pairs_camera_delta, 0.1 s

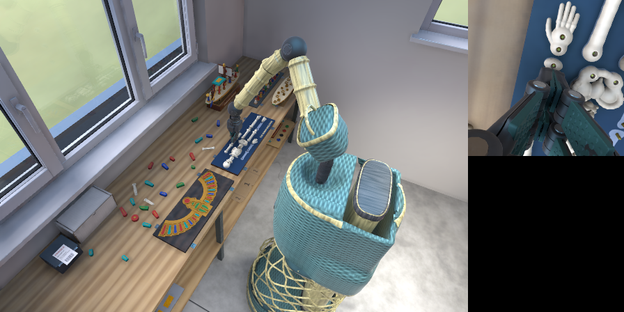R 2 -108 1894, -2 68 73, 87 37 -32, 0. Base. Camera 1348, 1 -68 -73

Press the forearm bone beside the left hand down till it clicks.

position x=+0 y=+15 z=+15 rotation rx=-0.2 ry=+0.2 rz=-0.1
